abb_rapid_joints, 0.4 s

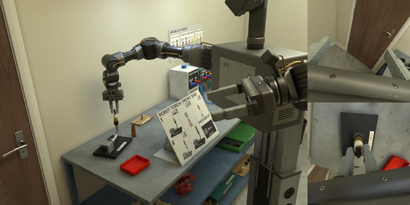R joints 100 64 -116 70 -75 10 33, 493 -613 1064, 0 0 -100, -90 44 0, 20. L joints 54 94 -15 141 -44 -4 -56, 457 348 1438, 86 -45 -25, -46 -89 1, 110. Torso joints 894. Camera 794 858 1688, -32 -87 -37, -93 37 -6
T_ROB_R: MoveAbsJ [100.4,63.5,-116.3,70.3,-75.4,10.0,33.2], vmax, fine, tool0;
T_ROB_R: g_MoveTo 20.1;
T_ROB_L: MoveAbsJ [53.8,94.0,-15.4,141.0,-44.4,-4.1,-56.0], vmax, fine, tool0;
T_ROB_L: g_MoveTo 110.0;
Set_torso [893.7];

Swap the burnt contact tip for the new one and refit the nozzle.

T_ROB_R: MoveAbsJ [100.2,63.5,-115.8,70.2,-75.8,9.7,92.8], vmax, fine, tool0;
T_ROB_L: MoveAbsJ [53.8,93.7,-14.9,140.9,-44.8,-4.0,-55.9], vmax, fine, tool0;
Set_torso [892.8];
